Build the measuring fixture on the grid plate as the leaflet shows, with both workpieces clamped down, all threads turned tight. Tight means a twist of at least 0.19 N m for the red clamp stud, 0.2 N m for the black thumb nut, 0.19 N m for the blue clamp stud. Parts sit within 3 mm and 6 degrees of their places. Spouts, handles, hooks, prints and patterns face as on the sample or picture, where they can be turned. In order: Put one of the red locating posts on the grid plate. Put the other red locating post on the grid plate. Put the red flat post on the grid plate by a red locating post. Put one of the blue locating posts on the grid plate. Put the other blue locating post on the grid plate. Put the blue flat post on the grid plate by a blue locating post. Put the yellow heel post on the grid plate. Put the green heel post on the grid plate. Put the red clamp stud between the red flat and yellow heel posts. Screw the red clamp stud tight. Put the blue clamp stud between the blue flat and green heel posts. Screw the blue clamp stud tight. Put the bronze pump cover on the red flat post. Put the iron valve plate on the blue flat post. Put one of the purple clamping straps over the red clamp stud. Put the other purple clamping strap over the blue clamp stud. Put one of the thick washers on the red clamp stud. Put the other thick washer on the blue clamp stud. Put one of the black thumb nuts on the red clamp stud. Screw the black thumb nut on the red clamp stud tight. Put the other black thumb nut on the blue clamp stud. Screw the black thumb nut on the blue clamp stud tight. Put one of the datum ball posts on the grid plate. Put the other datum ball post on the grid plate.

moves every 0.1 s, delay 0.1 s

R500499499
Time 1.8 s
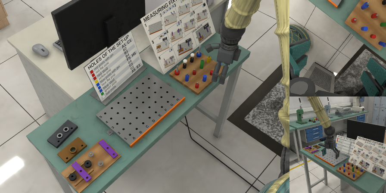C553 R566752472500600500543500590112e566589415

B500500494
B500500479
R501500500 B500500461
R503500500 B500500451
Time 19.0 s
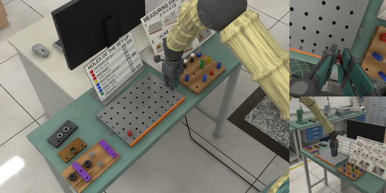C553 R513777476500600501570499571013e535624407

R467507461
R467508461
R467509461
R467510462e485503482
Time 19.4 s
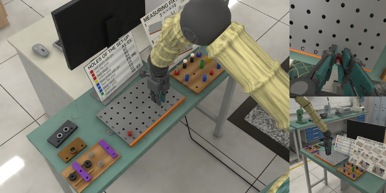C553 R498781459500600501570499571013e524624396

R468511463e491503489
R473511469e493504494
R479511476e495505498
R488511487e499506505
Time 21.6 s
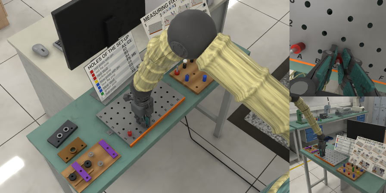C553 R483795442500600501570500571013e517633393

hold
hold
hold
R500498500
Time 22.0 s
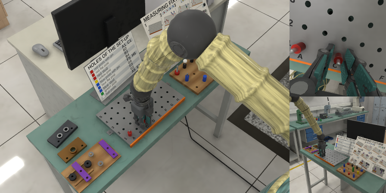C553 R483795441500600501570500571026e517633393

R500492500
R500485501
R504475503
R509470508
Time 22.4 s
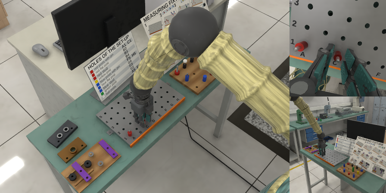C553 R483790442500600501570500571026e518630392

R520473517
R531479526
R537485532
R537490532e524492521
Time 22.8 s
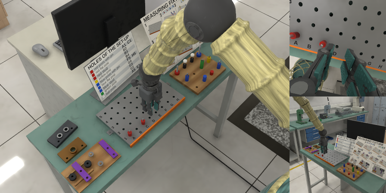C553 R494779451500600501570500571026e526621395

R537491532e524494520
R537492532500500500504e525495522
R538493532e525496522
R539495533e526497522
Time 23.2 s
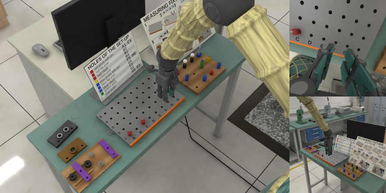C553 R510776465499600500570500571029e537618405

R538496533e526499521
R537495532e526500521
R538495532e526501520
R538496532e526502519
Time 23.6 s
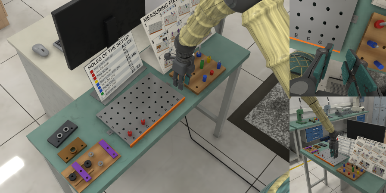C553 R528773479499600500570500571030e550617415

R538498532e527503519
R537498533
R539498533
R538499532
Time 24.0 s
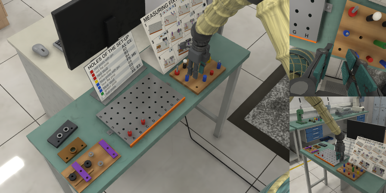C553 R545772494499600500570500571030e562618423

R538501532
R537502532
R530506526
R522510518
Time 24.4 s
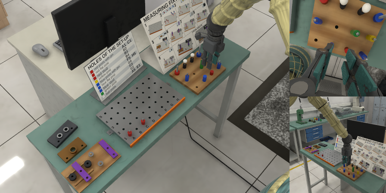C553 R562773508499600500570501571030e575622432

R512513509
R504512503
R499506500
R499501499
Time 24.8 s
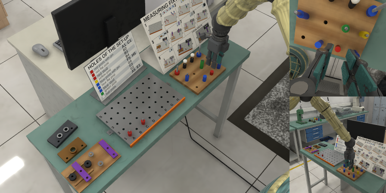C553 R566779512500600500570500571030e579628437

hold
hold
R500505499
R501512499501500499500
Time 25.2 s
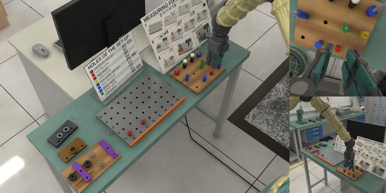C553 R566779512500600500570500571030e579628437

R501520500
R499525500
R500527500
R500525500
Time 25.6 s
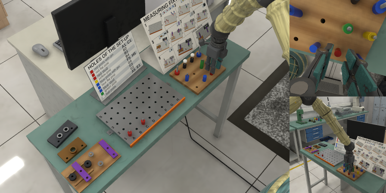C553 R566788512501600501570499572030e578634439

R500519499
R500510499
R500503499
R499500499
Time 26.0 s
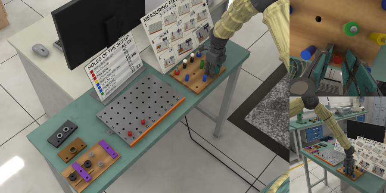C553 R567796512501600501570499571030e577640442

R499499499500500500470
hold
hold
hold
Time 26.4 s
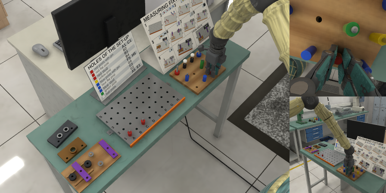C553 R566796512501600501570499571013e577640442

R500498500
R500492500
R499483499
R496471496e497478489
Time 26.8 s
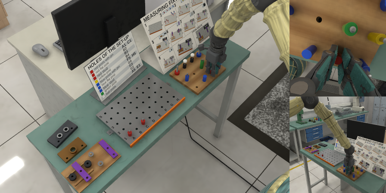C553 R566793512500600501570499571013e578639442

R491464492e494472484
R480467485e487473481
R470476477e479478479
R462484473e474483479
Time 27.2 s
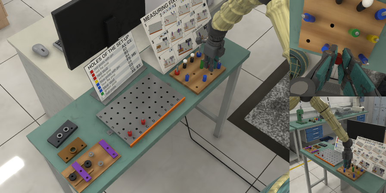C553 R560780507500600501570499571013e575628436

R459490471e472487480
R459495470e471491480
R458497469e472493480
R458499468e472495480
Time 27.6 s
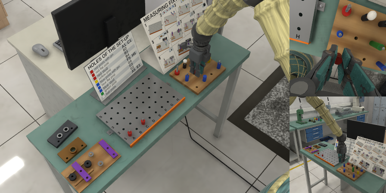C553 R542776494501600501570499571013e562622426

R458499470e472496480
R458501469e472498480
R459501469e473499479
R458502469e473500478
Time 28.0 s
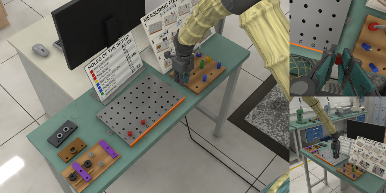C553 R524776481501600501570499571013e549620417

R458502469e473502478
R459503470e473503478
R458503469e473504477
R458504469e474505477
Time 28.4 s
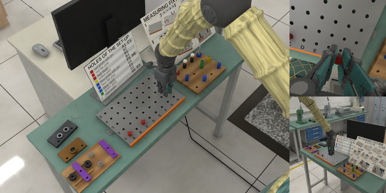C553 R505777468501600501570499571013e537621407

R459504469e475506477
R459505470e475507476
R459506470e475509476
R459508470
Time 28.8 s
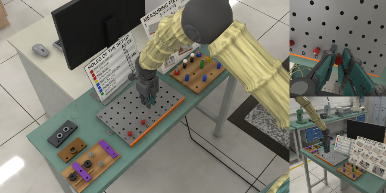C553 R487780454501600501570499571013e525624396

R461509472e485510488
R468513476499500501500e494511501
R476515483e495513504
R487515491e495512504
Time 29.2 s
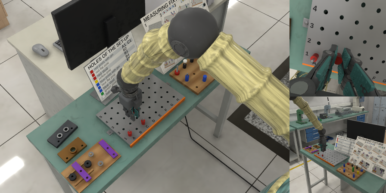C553 R471785443501600500570499571013e517629390

R496514497e497510505
R499508499e499506504
hold
hold
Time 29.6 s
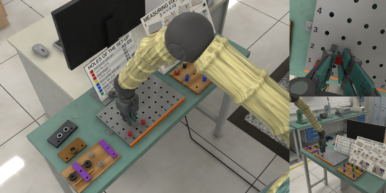C553 R469790441500600500570500571013e515633392

hold
hold
R501502500
R502505501
R501507500501500500500
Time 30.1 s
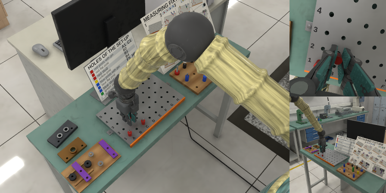C553 R469790441500600500570500571013e515633392

R500508500
R500510500
R500511500
R500509500
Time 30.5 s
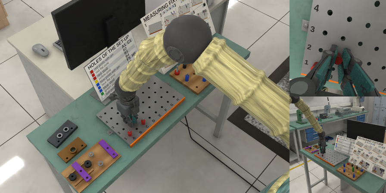C553 R469794442500600501570499571013e514636392

hold
hold
R500501500
R500500500500500500513
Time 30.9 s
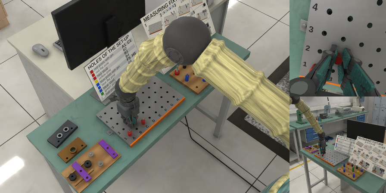C553 R469795442500600501570499571013e514637393

hold
hold
R500499499
R500498499
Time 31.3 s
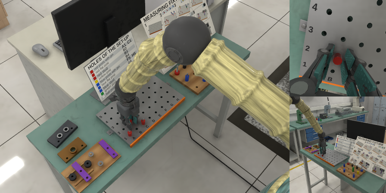C553 R469795442500600501570499571026e514637393

R500492500
R502485501
R508477507
R515473514
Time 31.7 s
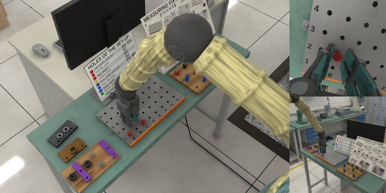C553 R470791442500600501570499571026e515634392

R525477524
R533484530
R535489533
R536490535500500500504
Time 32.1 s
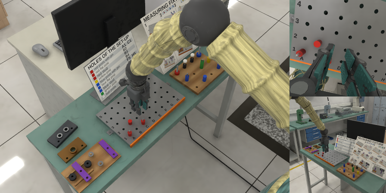C553 R482781453500600501570499571026e524626397

R537493533
R537494533
R537495535
R536496535
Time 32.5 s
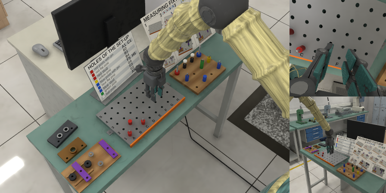C553 R498778468500600501570500571030e536623408

R536496534
R537496534
R536497533e522502518
R537498534
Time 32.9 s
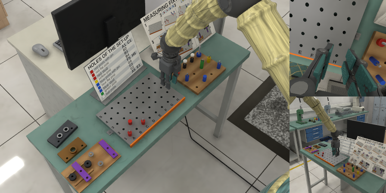C553 R515777483500600501570500571030e548623418

R536498534
R535499533
R530501528
R523504521
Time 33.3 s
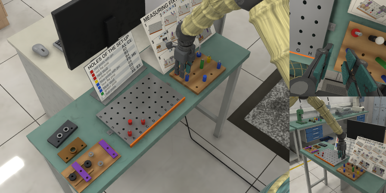C553 R530776498500600500570500571030e559625427

R513506512
R505507504
R501504501
hold
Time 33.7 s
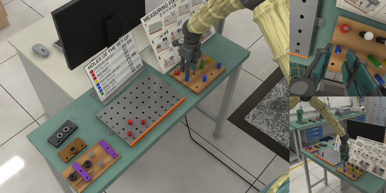C553 R536779503500600501570500571030e564628431

hold
hold
R500505499
R500511500
R500518500
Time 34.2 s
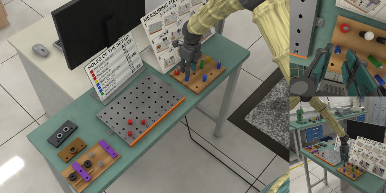C553 R536781503500600501570499571030e564629432

R500521500
R500523499
R500522499
R500516499
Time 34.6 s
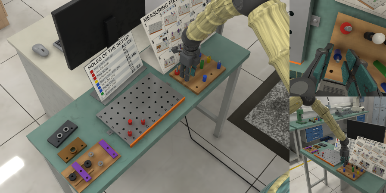C553 R536790503500600501570500571030e563636435

R499510500
R499504500
hold
hold
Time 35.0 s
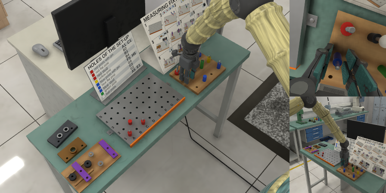C553 R536794503500600501570499571030e562640436

R500499499500501500470
hold
hold
hold
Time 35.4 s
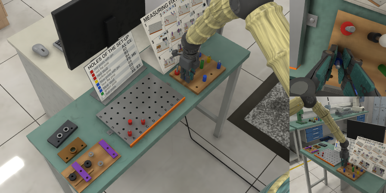C553 R536794503500600501571500571013e562640436

R500495500
R500488500
R494485498
R484485496
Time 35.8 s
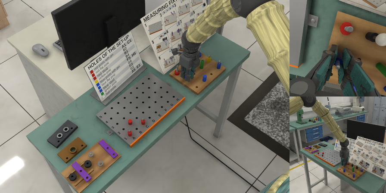C553 R535791503500600501571500571013e562638435

R471488494
R457491491
R449494489
R447495489
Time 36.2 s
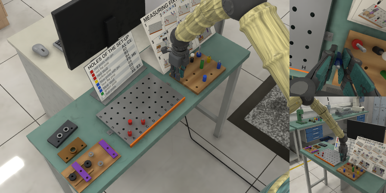C553 R521787500500600501570499571013e555636431

R447495489
R447496489
R447497489
R446498489
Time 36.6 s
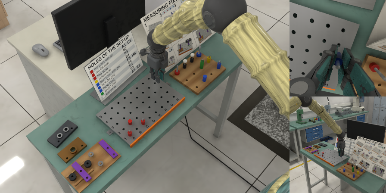C553 R497785495500600501571499571013e542640424

R452500490
R461502492
R474505495
R488509497
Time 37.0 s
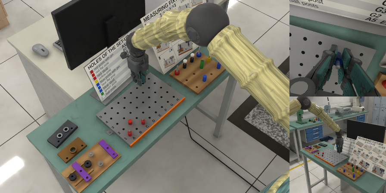C553 R478785491501600501570499571013e531647418

R497508499
R501504500
R501501500
hold
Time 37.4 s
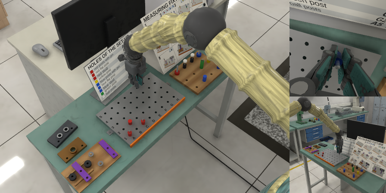C553 R476788491500600501571499571013e529650418

hold
R500501499500499499500
R500504499
R499506499
R499507500
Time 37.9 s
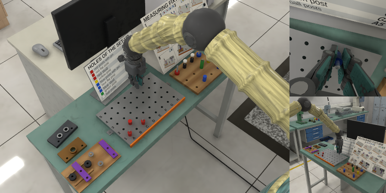C553 R476789491501600501570499572013e529651418

R500509500
R500512499
R500509499
hold
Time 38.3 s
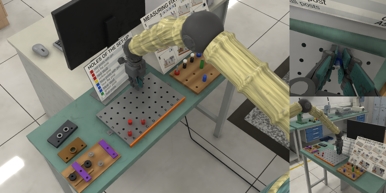C553 R476793491501600501570499572013e528654419

hold
R500501500e498501498
R500500500499500500513e498501498
Re499500498
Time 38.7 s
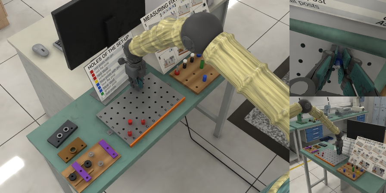C553 R476793491501600501570499572014e528655419

hold
hold
R500498499
R500491500
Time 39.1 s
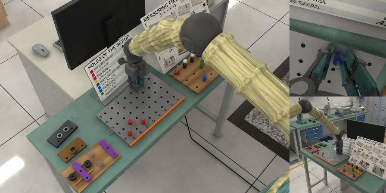C553 R476793491501600500570499572026e527655419

R501482500
R505469501
R510461503
R524464507
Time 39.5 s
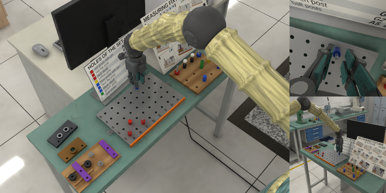C553 R477783491501600500570499572026e529649417

R538474511
R547484515
R550490516500500500500
R551494516
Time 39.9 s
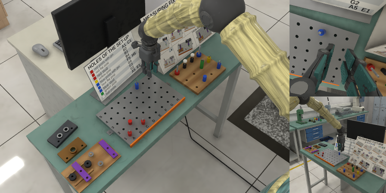C553 R495773497500600500570499572026e539636419

R551496515500500499504
R552498516
R551500516
R550501516
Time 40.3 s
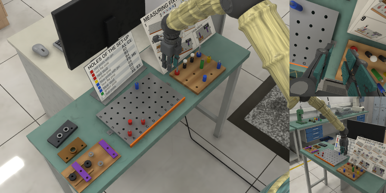C553 R517772503501600501570499572030e552630426

R551501516
R552501516
R550502515
R550502515
